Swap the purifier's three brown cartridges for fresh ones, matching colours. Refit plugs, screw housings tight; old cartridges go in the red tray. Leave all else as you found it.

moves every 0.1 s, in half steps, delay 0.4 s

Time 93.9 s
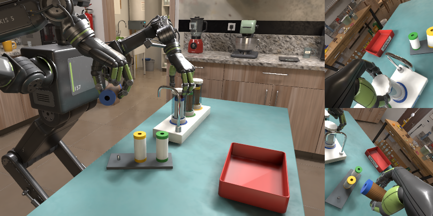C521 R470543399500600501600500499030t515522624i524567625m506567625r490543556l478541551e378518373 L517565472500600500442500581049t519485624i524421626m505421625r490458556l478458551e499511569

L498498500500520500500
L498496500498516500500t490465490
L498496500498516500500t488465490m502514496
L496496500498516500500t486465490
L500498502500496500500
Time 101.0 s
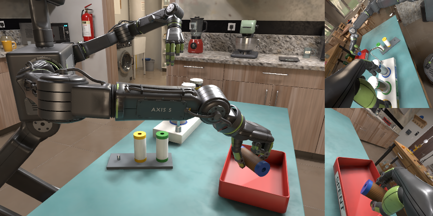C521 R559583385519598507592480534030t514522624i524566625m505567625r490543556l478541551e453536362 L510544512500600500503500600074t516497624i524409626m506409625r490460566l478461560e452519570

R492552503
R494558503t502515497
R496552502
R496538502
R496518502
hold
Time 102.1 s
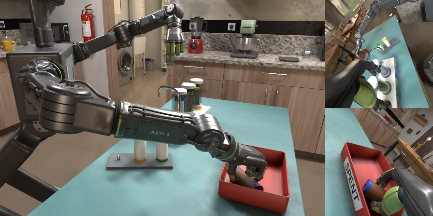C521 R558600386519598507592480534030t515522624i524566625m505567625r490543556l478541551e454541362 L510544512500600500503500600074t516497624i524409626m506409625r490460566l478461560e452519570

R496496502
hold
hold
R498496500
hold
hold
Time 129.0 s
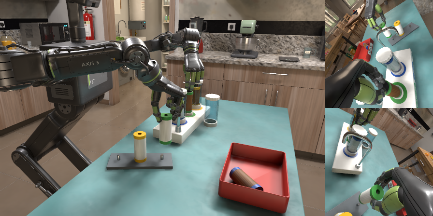C521 R506568420500600500586500551030t515524624i524570626m506569625r489543556l478542551e412529391 L528567492500600500492500600007t515468624i524446625m506446625r490460564l479460558e508532588

R561462574500508498500e571464547 L498464502e497478494
R560462577500508498500e569466552 L498432502r500499497l500500498e495464490
R556460579500506498500e566468558 L498410504e495458486
R548458584500506498500e560468563 L503400510r500499497l500500498e492458485
R536460587500508498500e550468561 L512402521e491460487
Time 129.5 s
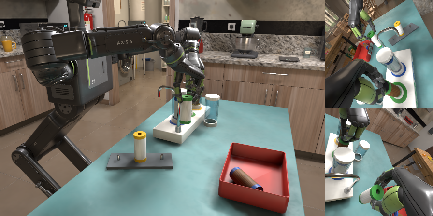C521 R523559440500600500589500545030t515524624i524570626m506569625r489543556l478542551e430519399 L529566492500600500492500600006t516467624i524445625m506446625r490460560l479460555e508531588

R519460595500508498500e540466560 L526408536e491466495
R503460596500508500500e530464557 L537420551t500488496r500499499l500499499e492474499
R487462596500508500500e517462553 L549440566e492484505
R475464593500506498500e506462546 L555456573e495490509
R464468588500506498500e500462540 L555468573500500500500e497494506
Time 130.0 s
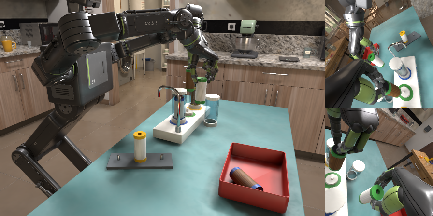C521 R536548462500600500592500539030t515524624i524570626m506569625r489543556l478542551e447510415 L531542495500600500492500600006t516467624i524445625m506446625r490459557l479459552e505521585

R461472576e497466536 L550474565e498494500
R469480553500504500500 L537482549e498494496
R477486534 L525486530
R487492515 L511494513
hold
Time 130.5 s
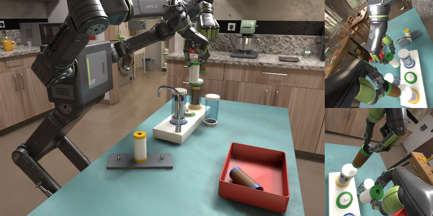C521 R531539488500600500594500533030t515524624i524570626m506569625r489543556l478542551e451498428 L546529514500600500492500600006t515467624i524445625m506446625r490458556l478458551e503516587

L496498498
hold
hold
hold
R496498496 L496496496
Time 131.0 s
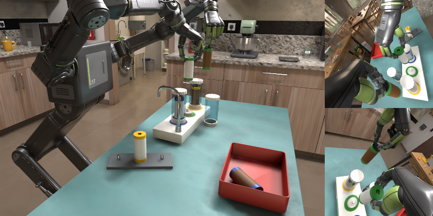C521 R528537494500600500595500531030t515524624i524570626m506569625r489543556l478542551e450494433 L551527520500600500492500600006t515467624i524445625m506446625r490458556l478458551e503515587

hold
R496498496
hold
hold
hold
R496516498t502512497m499492497
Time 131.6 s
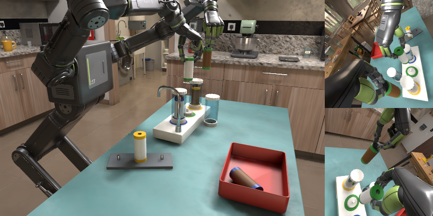C521 R527537494500600500595500532030t515524624i524570626m506569625r489543556l478542551e450494432 L551527520500600500491500600006t515467624i524445625m506446625r490458556l478458551e503515587

R496540498502500498500
R498562496
R498578496500500498500e509516491 L498498496
R496586498500500498500e512516495
R496582500t500513497m500494498e514520497
R496564500
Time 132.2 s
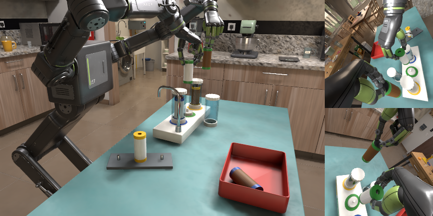C521 R527542494501600500595499531030t516524624i524570626m506568625r489543556l478542551e450496431 L551526520500600500492500600006t515467624i524445625m506446625r490458556l478458551e503515587

R496542500
R496518498
R496504498
R498498498
hold
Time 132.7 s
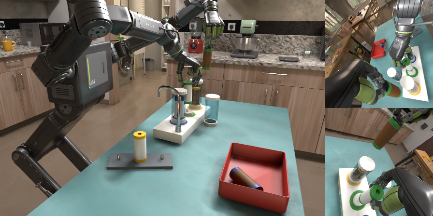C521 R527563494501600500595499532030t516524624i524570625m506568625r489543556l478542551e453501429 L551527519500600500491500600006t515467624i524445625m506446625r490458556l478458551e503515586

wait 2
R498498502
R500498504t499513497i499493498
R500498504
hold
R498500500
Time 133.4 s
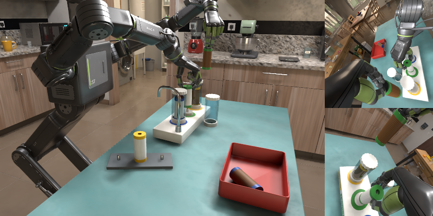C521 R527566494502600500595498531030t516524624i524570625m506568625r489543556l478542551e453501429 L551527519500600500492500600006t515467624i524445625m506446625r490458556l478458551e503515586

R496504498
R496506498
R498508498
R498508500
R498508500
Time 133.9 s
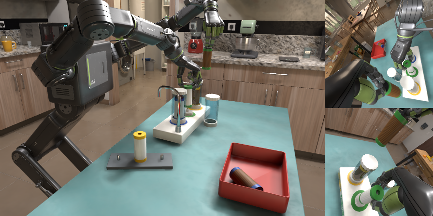C521 R528566494502600500595498531030t514523624i524569625m506568625r489543556l478542551e454502430 L551527519500600500492500600006t515467624i524445625m506446625r490458556l478458551e503515586

R498508498
R498498498
R496496498
R498498498
hold
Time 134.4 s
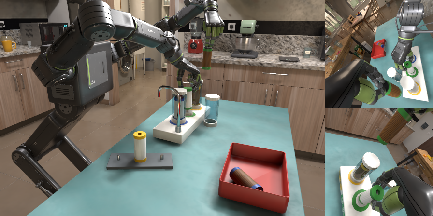C521 R528569494502600500595498532030t514523624i524569625m506568625r489543556l478542551e455503430 L551527519500600500492500600006t515467624i524445625m506446625r490458556l478458551e503515586

hold
Lt499488497m500506497r499499499
hold
R496490498
R496480498
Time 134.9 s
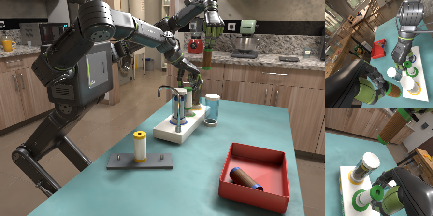C521 R528569494502600500595498531030t514523624i524569625m506568625r489543556l478542551e455503430 L551527519500600500492500600006t515467624i524445625m506446625r490458556l478458551e503515586

R498482500
Rt502513498
hold
hold
hold
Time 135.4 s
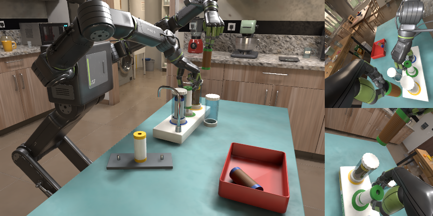C521 R527567494501600500595499531030t514523624i524569625m506568625r489543556l478542551e454502429 L551527519500600500492500600007t514467624i524446625m507446625r490457556l478458551e503515586

hold
R496498498
R496498496
R495498494 Lt501487496
hold
R498498498
R498502500t500514497m500495498
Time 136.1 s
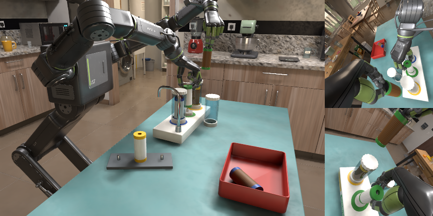C521 R527566494501600500595498531030t515523625i524569625m506568625r489543556l478542551e454502429 L551527519500600500491500600007t514467624i524446625m507446625r490457556l478458551e503515586

R498506500
R498508498
R496508498
R496508498
R498508500
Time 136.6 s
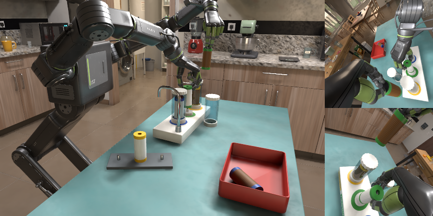C521 R527567494502600500595498531030t515523625i524569625m506568625r489543556l478542551e454502429 L551527519500600500492500600007t515467624i524446625m507446625r490457556l478458551e503515586

R498508500
R496508500
R496508498
R498508498
Lt502487496i499505498
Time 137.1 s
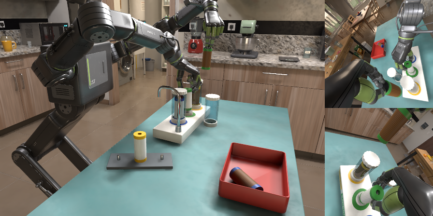C521 R527570494502600500595498531030t514523625i524569625m506568625r489543556l478542551e455503429 L551527519500600500492500600007t515467624i524446625m507446625r490457556l478458551e503515586

hold
R496498500t502514497
hold
Rt501508498i500496499m500497499
Rt500501500i500499500m500499500
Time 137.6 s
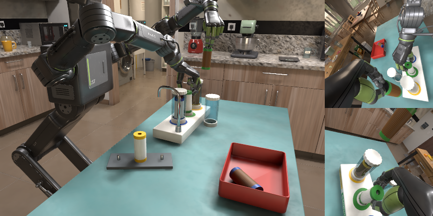C521 R527572494502600500595498531030t514523625i524569625m506568625r489543556l478542551e455504429 L551527519500600500492500600007t515467624i524445625m507446625r490457556l478458551e503515586

R498496498t500498500i500502500m500502500
Rt500496500i500504500m500504500
R498490498t500492500i500508500m500508500r500499501l500499501
R498476500t500486499i500515500m500515500r500499502
R498458500502502500500i500511500r500498506l500499504e490486501
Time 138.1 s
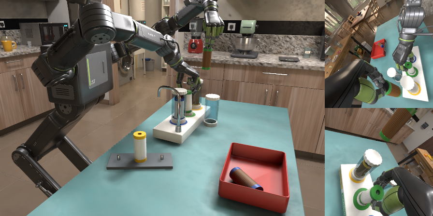C521 R527572494502600500595498531032t514522625i524570625m506569625r489543556l478542551e455504429 L551527519500600500492500600007t515467624i524445625m507446625r490457556l478458551e503515586

R500438498510504497500t501494500r500499504l501497505e483484492
R505426493520508496500l501499506e480492480 L496498498498500500500
R509426491532512495500r501498503e479504468 L498500496492500499500
R513432491540516494500i499500500r501498503l500501503e478512464 L499500492482500498500
R515436491544518494500r500499503e481514466 L501502488472500497500
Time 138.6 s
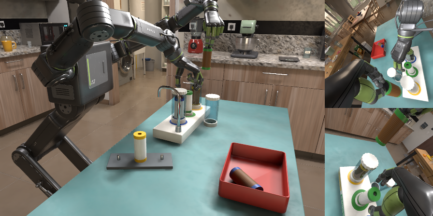C521 R527566494502600502595498531061t514509624i524585625m506584625r490541560l478540553e454502429 L551527519500600500492500600007t515467624i524445625m507446625r490457556l478458551e503515586

R517438492544516494500e483516469 L501504488466500497500
R521444492544516494500r500501501l501499501 L499504488462500498500
R527454491544518494500r500501501 L499504488459500496500
R535462491542518494500r500501501 L501506486459498496500
R541470490540516494500r500501501 L502508484462498498500
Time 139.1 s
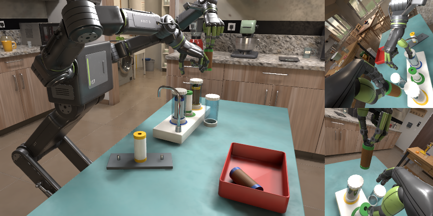C521 R531546493509594534598485515062t515508625i523585625m506585625r490539564l478540559e448503421 L551527517501599484492516598007t515467624i524445625m507446625r490457556l478458551e504519591

R545480492540516494500 L501508486464500497500
R542486494534514495500e512512503 L501506488468500497500
R528490495524510496500e511506505 L499502490476500496500
R514492497514506497500e506504503 L497500494484500498500
R504496498506502497500e504504502
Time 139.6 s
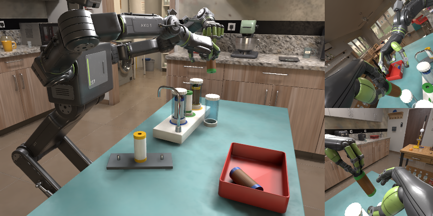C521 R542535492522573565597478492062t515508625i523585625m506585625r490540566l479539560e447508415 L552529512504586450492551586007t515467624i524445625m507446625r490457556l478458551e504534602

hold
R498498498
hold
hold
hold
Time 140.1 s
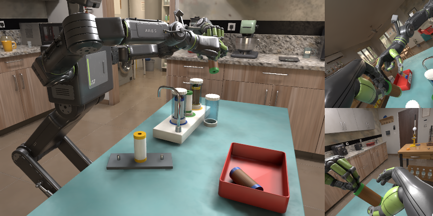C521 R548533492528561574596478482062t515508625i523585625m506585625r490540566l479539560e449510416 L553530510506577436493564576007t515467624i524445625m507446625r490457556l478458551e503543606

R499504508502500500500t500503500i500496501m500497501
R504510516t500504500i500494501m500495501 Lt501485495i499506498m499508496
R508516523502500500500t500504500i500495500m500495500 Li499507498
R511520529504502500500t500504500i500495500m500495500
R511522529t500504500i500495500m500495500
R507516527t500504500i500495500m500495500e518494524
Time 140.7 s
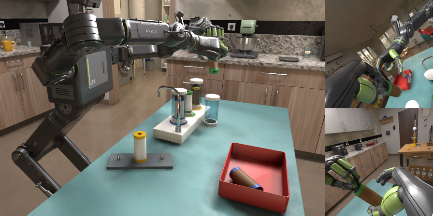C521 R549534493528560575596478482059t515510625i523583626m506584625r490540566l479539560e449510416 L552530509506577436493564577007t515467624i524445625m507446625r490457556l478458551e503542606

R504512520t500504500i500494500m500495500e514498519
R501506512500500500500t500504500i500494500m500495500e511502513
Rt500505500i500494500m500495500
Rt500505500i500493500m500495500
R498498498t500505500i500499500m500495500
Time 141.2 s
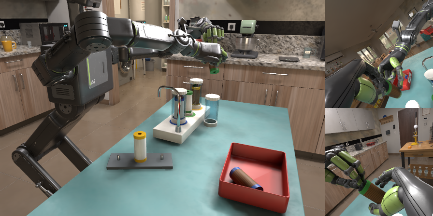C521 R552539500528559576596479481045t515515625i523575626m506576625r490540566l479539560e454509422 L553530510506577436493564577006t516467624i525445626m506446625r490457556l478458551e503542606

Rt500501500m500495500
Rt500502499i500496499m500499499
Rt500509498i500492498m500497498r500500499l500500499
Rt501515497i499490498m500495498r500500497l500500497
Rt501518496i499490497m500493497l501500497 L496496498
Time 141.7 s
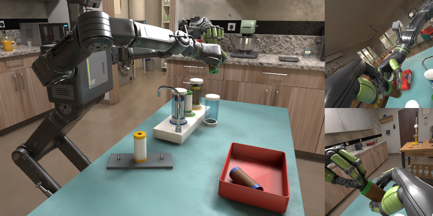C521 R553540501528559576596479481034t515520625i524569626m506569626r490540566l479539560e455509424 L553530510506577436493564577006t516467624i525445626m506447625r490457556l478458551e503542606

Ri499490498m500493498r500500497 L496494500
Rr500500497l501501497 L496490504
L497484510
Rr500500497l500500498 L495478513
Rr500500497l500500498 L495474515
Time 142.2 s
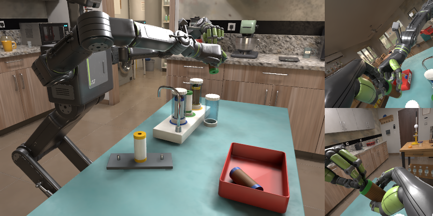C521 R553540501528559576596479481032t515521624i524567626m506568625r490540563l479539557e455509424 L552530509506577436493564577006t516467624i525445626m506447625r490457556l478458551e503542606

L496474517
L495482511
Ri498490497r499501498l500501498 L497488506
hold
hold
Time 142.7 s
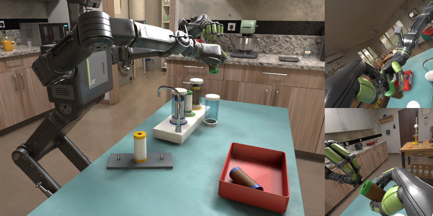C521 R553540501528559576596479481032t515521624i524567626m506568625r491540559l479539554e455509424 L552526513506577436493564576006t516466624i525445626m506447625r490457556l478458551e503541606

Li497508497m499507496
Rt503517497r500502499l500501499
R494496497 L496498498
R485494485 Lm500506497
R475490468 L496498496e500492500
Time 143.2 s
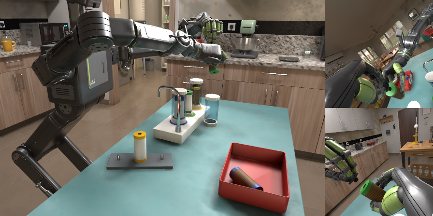C521 R553540501528559576596479481032t515521624i524567626m506568625r490541557l479541551e455509424 L552524514506577436493564576006t516466624i525445626m506447625r490457556l478458551e502540607

R459488448498500500500 L489506489506500501500
R443486431492498503500 L478512480514500501500
R433492426478494506500 L465524467526502501500
R427500427467492509500 L456534458536502503500
R427506429461492512500 L449544451541500504500
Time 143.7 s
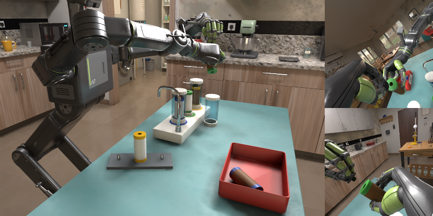C521 R550539496528559575596479481032t516521625i524567626m506568625r490543556l478542551e452508421 L552524514505577437493564577006t516466624i524445626m506447625r490457556l478458551e502539607

R427506429461490512500 L447548449545498504500
R427504429461490510500e443498471 L449552449545500504500
R427506429463492510500e444496477 L451554450541500504500e509462445
R427504429465492511500e444500477 L454556456536500503500t499486495
R427504427467494511500 L461550466530500501500
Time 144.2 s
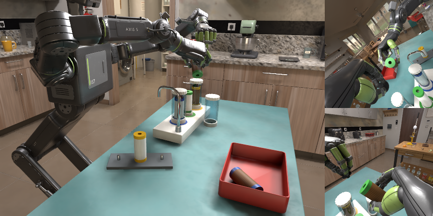C521 R531539476520578559598482491032t516521625i524567626m506568625r490543556l478542551e436509407 L541535504503593462492538592006t516466624i524445626m506447625r490457556l478458551e503533603

R429502426467494509500 L473540474522500502500
R431502426469494509500 L483528486514500503500
R431500426473494509500 L491512495
R431500428473494507500e442520483
R433500432475494506500e447520487
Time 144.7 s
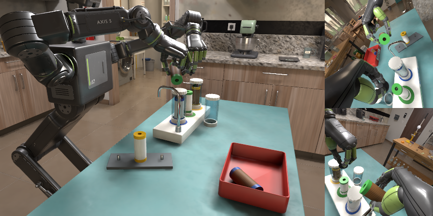C521 R511542455509594532599489502032t516521625i524567626m506568625r490543556l478542551e420510399 L530550494501600496491504600006t515466624i524445626m506447625r490457556l478458551e506524590

R438500438476496506500e455522488
R453500452482498506500
R471498469488498505500
R487498485492498503500
hold
